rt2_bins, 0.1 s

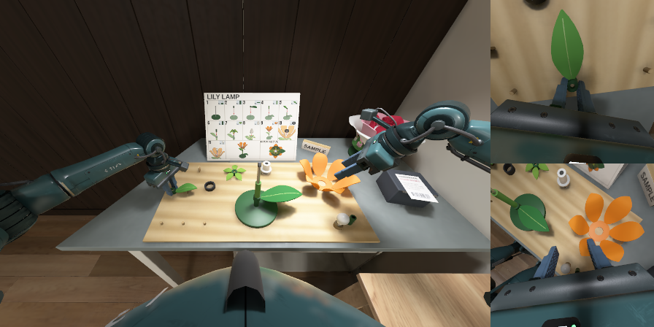R 451 -281 190, 31 35 -88, 77 -64 1, 55. L 508 279 24, 0 0 -100, -93 38 0, 19. Base. Head 0 42. Camera 113 0 514, 74 0 -67, 0 -100 0

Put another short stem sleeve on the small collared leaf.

0 124 125 122 127 129 116 157 128 127 137 128 128 129 216 128 128 128 128 128
